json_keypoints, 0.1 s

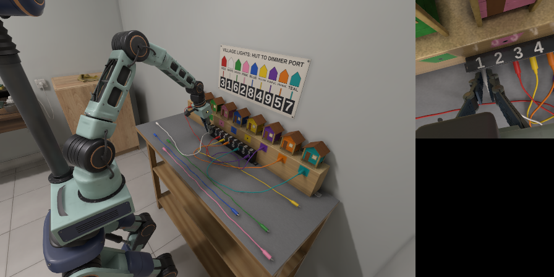R 614 183 51, 34 1 -94, 6 -100 1, 11. Base. Camera 51 -600 598, 49 69 -53, 82 -57 2
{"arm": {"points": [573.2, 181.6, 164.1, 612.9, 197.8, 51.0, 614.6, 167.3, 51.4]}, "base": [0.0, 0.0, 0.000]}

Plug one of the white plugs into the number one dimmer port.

{"arm": {"points": [571.4, 180.8, 164.2, 611.4, 191.4, 51.1, 612.4, 171.4, 51.4]}}
